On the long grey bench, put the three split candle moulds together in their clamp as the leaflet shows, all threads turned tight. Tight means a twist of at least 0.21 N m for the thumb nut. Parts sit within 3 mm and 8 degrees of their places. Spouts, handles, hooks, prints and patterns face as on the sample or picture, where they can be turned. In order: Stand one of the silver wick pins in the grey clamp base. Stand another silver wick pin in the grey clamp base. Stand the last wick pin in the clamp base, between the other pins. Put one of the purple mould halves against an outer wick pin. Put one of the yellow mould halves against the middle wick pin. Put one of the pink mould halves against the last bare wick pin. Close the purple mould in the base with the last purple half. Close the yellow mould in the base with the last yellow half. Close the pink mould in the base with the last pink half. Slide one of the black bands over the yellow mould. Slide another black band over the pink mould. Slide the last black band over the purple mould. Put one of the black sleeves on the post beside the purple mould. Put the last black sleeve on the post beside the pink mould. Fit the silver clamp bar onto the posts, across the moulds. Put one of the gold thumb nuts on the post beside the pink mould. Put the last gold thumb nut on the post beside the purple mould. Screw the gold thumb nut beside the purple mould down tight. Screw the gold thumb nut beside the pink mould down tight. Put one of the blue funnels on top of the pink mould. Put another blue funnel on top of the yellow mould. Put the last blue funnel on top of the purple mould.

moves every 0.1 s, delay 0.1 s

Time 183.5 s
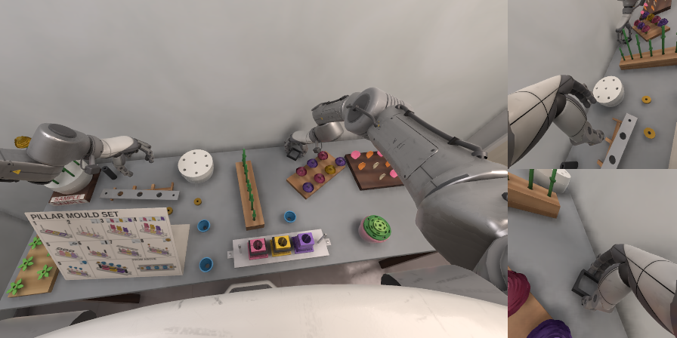C556 R549697408499600501418499557046t513520634i526581636m507581635r489543568e569583340 L406646352500600500444500417058t513486634i526412635m507413635r489457571e356538277 E494555

R501498498t501515498r500500497
Rt501515498r500501497
Rt501515498i500493499r500501497
Rt500515497r500501497
R501494498t500515497
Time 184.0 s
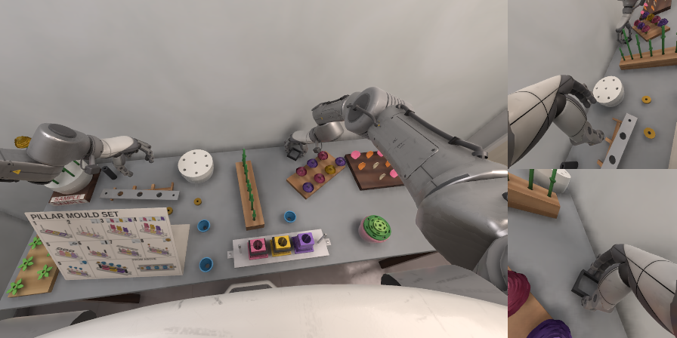C556 R549697408499600501418499557046t513519634i526580636m507581635r489544563e569583340 L406646352500600500444500417058t513486634i526412635m507413635r489457571e356538277 E494555

R501487498t500515497r500501498
R501475498t500515498
R500462498t500515498r500502499
R501458493500506501500t500515498
R501464483500517501500t500515498
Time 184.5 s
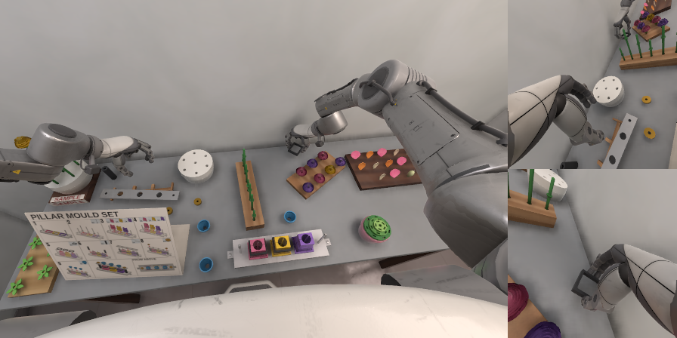C556 R549685408499600502418498558046t513519634i526580636m507581635r489546560e573570343 L406646352500600500444500417058t513486634i526412635m507413635r489457571e356538277 E494555

R500472474500525500500t500515497
R500480471499528500500t500515497
R499486470499528501500t500515497
R500489470499528501500t500515498e561520473
R501488471499528500500t500515498
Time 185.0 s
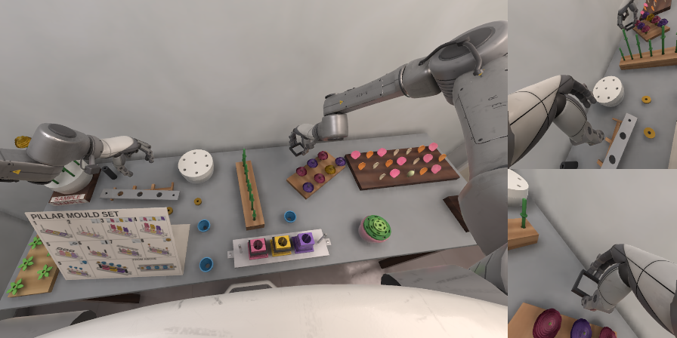C556 R549673395499600502454498589045t513519634i526580636m507581635r489547560e597553338 L406646352500600500444500417058t513486634i526412635m507413635r489457571e356538278 E494555

R499488473500528500500t500515498
R498489474500528500500t500515498
R497490474500529500500t500515498
R498492473500529500500t500515497
R499493472500528500500t500515497
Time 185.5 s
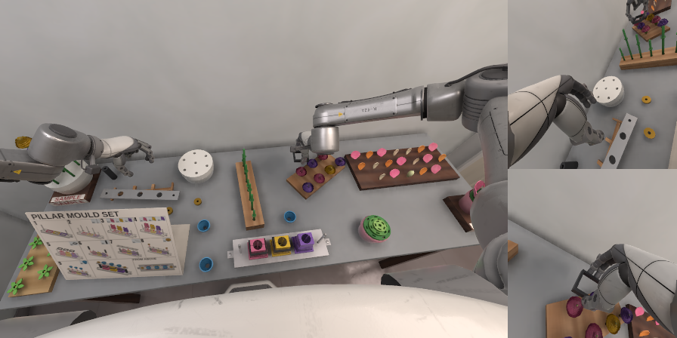C556 R548667381499600502506498600045t513519634i526580636m507581635r489547560e612562329 L406647352500600500444500417058t513486634i526412635m507413635r489457571e356538278 E494555

R499493472500528499500t500515497
R499493472500529499500t500515498m500493499
R498494473499529499500t500515498
R498495473499529499500t500515498
R498495472499528499500t500515497
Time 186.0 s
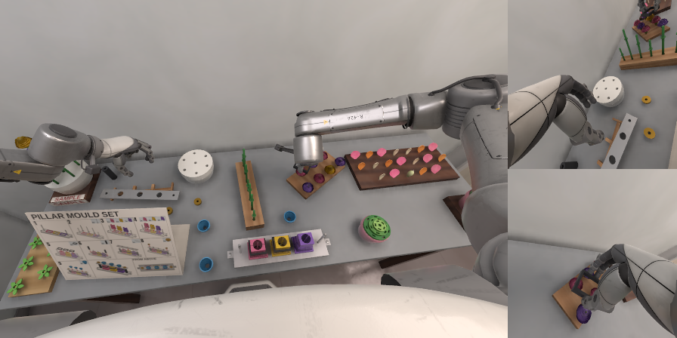C556 R548663366500600502556498583045t513519634i526580636m507581636r489547560e608569330 L406647352500600500444500417058t513486634i526412635m507413635r489457571e356538278 E494555

R498495472499528500500t500515497m500493498
R498495472499529500500t500515497e483513506
R498496472499529499500t499515498e479504510
R498495473499528499500t499515498e476494513
R498496473499529499500t500515497e476488514
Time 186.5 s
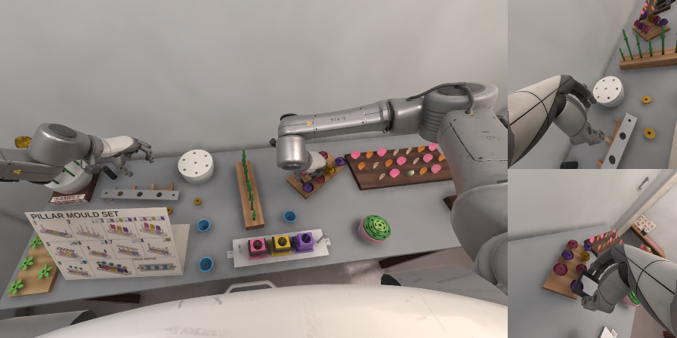C556 R547660352501600501590499543045t513519634i526580636m507581636r489547560e601574333 L406646352500600500444500417058t513486634i526412635m507413635r489457571e356538278 E494555

R498496474499529500500t500515497e478485513
R499496474499529500500t500515497e481484511
R499496473499529500500t500515497e484485509
R499496473499529500500t500515498e492495504
R499497473499529500500t500515498e502508498
